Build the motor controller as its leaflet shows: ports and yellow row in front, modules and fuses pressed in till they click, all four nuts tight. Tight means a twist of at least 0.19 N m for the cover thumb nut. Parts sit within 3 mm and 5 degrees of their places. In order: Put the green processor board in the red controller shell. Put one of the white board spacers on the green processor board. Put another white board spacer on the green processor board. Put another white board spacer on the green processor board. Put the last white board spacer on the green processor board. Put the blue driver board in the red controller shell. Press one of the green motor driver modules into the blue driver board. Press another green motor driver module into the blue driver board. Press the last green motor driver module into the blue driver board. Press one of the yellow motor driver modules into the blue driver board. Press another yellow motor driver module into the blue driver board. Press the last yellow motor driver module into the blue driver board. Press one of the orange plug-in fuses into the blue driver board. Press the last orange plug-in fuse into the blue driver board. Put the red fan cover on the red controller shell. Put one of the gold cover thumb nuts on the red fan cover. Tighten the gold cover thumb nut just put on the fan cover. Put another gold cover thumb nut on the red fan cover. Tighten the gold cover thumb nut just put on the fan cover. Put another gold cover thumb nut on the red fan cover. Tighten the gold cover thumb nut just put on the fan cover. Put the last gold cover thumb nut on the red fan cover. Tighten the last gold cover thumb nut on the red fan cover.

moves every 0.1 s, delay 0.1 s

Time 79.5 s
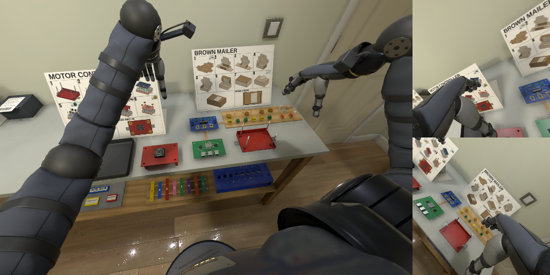C550 R569572352500600500459500591096t515488623i521606624m504606625r487607622l472604602e617583293 L460570370500600500541500409096t515512623i521394624m504394625r487393622l472396602e431570296 E476550

hold
R500497500 L500497500
R500490500e500490500 L500490500e500491500
R500482500e500482500 L500482499e500482500
R499476499e500477501 L500476499e500477500
R499475499e500476501 L499475499e500477501
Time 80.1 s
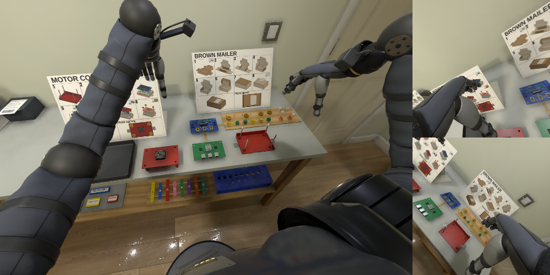C550 R569572352500600500459500591096t515488623i521606624m504606625r487607622l472604602e617584294 L460569370500600500541500409096t515512623i521394624m504394625r487393622l472396602e431570296 E476550

R500477500e500478500 L500477500e500478500
R500484500e499483497 L500484500e499482499
hold
hold
R500500500
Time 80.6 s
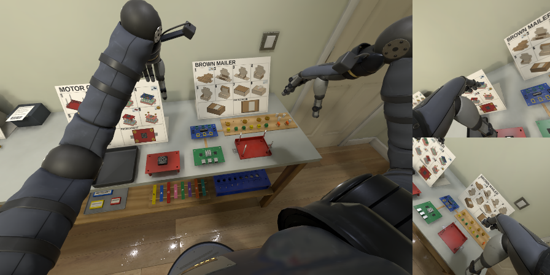C550 R569573352500600500459500591096t515488623i521606624m504606625r487607622l472604602e617583293 L460571370500600500541500409096t515512623i521394624m504394625r487393622l472396602e431570296 E476550

hold
hold
hold
B500500497
B500500491
B500500484
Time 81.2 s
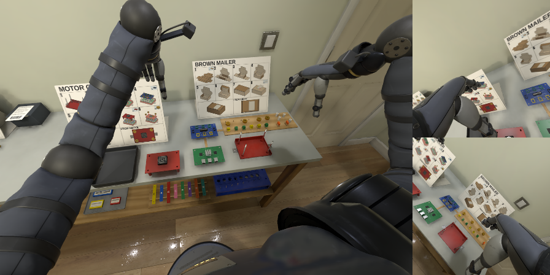C550 R569572352500600500459500591096t515488623i521606624m504606625r487607622l472604602e617583293 L460570370500600500541500409096t515512623i521394624m504394625r487393622l472396602e431570296 E476550

B500500478
R501500499 L501499500 B500500472
R501500499 L501499500 B500500466
B500500460
L501500500 B500500454
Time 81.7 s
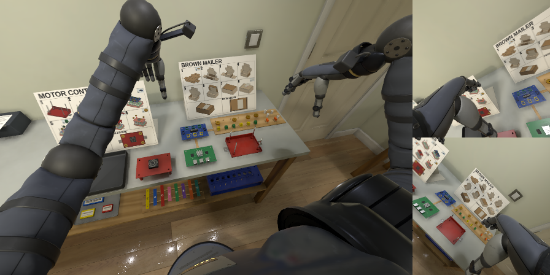C550 R569572352500600500459500591096t515488623i521606624m504606625r487607622l472604602e617583293 L460570370500600500541500409096t515512623i521394624m504394625r487393622l472396602e431570296 E476550

B500500449
B500500444
R501500499 B500500439
B500500435
B500500431
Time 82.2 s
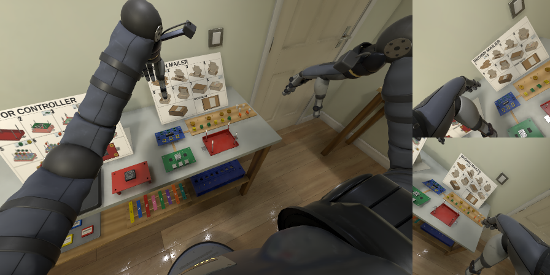C550 R569573352500600500459500591096t515488623i521606624m504606625r487607622l472604602e617583293 L460570371500600500541500409096t515512623i521394624m504394625r487393622l472396602e431570296 E476550

B500500427
L501500500 B500500423
B500500421
R501499499 B500500418
L500499499 B500500416
